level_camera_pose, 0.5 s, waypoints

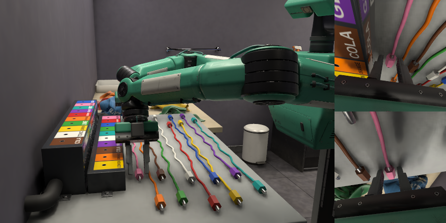R -172 318 1248, -8 88 47, -99 0 -17, 30. L -72 316 677, 8 88 -47, 98 0 18, 29. Base. Camera 335, 0 23 97, 100 0 0
R457580562492588547401500483030 L482579419508588453598500518029 B500500500

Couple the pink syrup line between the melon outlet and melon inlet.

R457580562492588547401500483000 L482579419508588453598501518000
